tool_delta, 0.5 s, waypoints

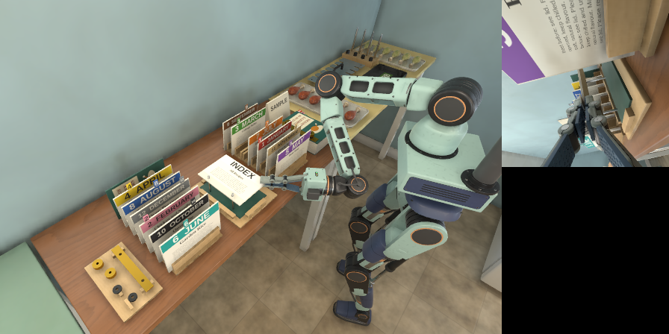R 65 676 638, -100 1 7, 1 100 1, 3. Base. Camera 744, 2 69 72, 100 -2 0

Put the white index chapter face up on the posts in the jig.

R498536501490500488510 B500500500
